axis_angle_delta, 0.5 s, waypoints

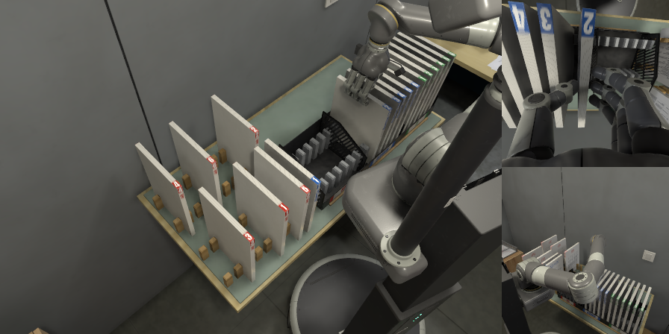R 456 -107 315, -2 5 -100, -32 95 6, 18, tips 0 -22 175, 30 20 177, 0 20 178, -30 19 177. Base. Camera -269 612 1261, 53 -23 -82, -42 -91 -2

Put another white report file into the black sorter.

position: -0.2 0.7 2.4; rotation: 0.94 0.26 -0.20 0.4; gripper: 2.3; thumb: 0.0 -0.3 0.0; index: 0.0 0.1 0.0; middle: 0.0 0.1 0.0; ring: 0.0 0.2 0.0
base: 0.0 0.0 0.0
